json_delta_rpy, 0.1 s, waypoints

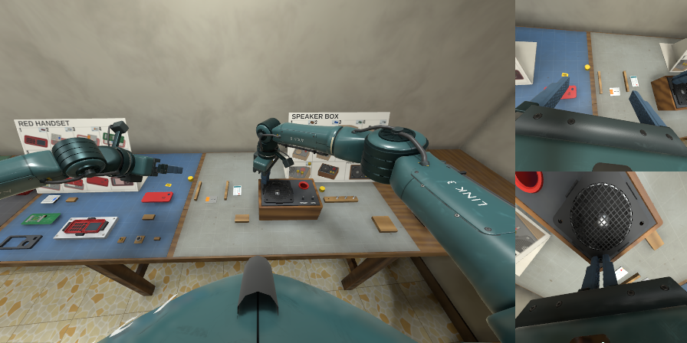R 568 -28 103, 0 2 -100, -87 50 1, 8. L 509 298 217, 68 -19 -71, -25 -97 3, 110. Base. Head 0 43. Camera 112 1 570, 73 0 -68, 0 -100 0

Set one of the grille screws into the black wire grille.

{"right": {"position": {"x": -1.9, "y": -4.4, "z": -3.8}, "rotation": {"roll": -0.7, "pitch": 0.5, "yaw": 0.4}, "grip": 0.00}, "left": {"position": {"x": 0.1, "y": -0.7, "z": 0.2}, "rotation": {"roll": 0.2, "pitch": 0.5, "yaw": -0.2}}, "base": {"forward": 0.2, "left": -0.2, "turn_left": 0.0}}
